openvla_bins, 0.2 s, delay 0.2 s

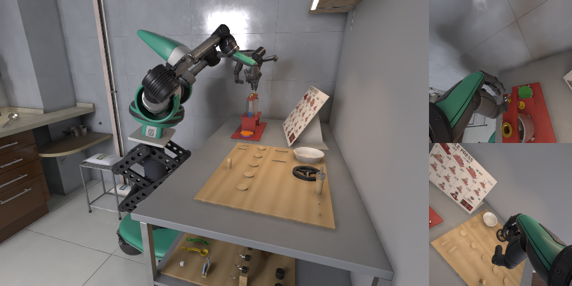R 137 -241 996, 5 94 34, 100 -3 -6, 17, tips 17 24 106, 17 70 108, 6 43 74, -10 40 66, -21 39 59. L 246 -335 1461, 1 94 35, 9 35 -93, 24, tips 15 -27 124, 24 -66 125, 7 -66 125, -9 -40 66, -21 -39 59. Base. Camera 447, 0 -94 -35

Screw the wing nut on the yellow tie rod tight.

128 128 128 128 128 128 46 128 128 128 128 128 128 128 128 128 128 128 128 128 128 128 128 131 129 128 159 139 26 128 126 129 128 132 128 128 131 128 127 128 128 128 128 129 128 128 128
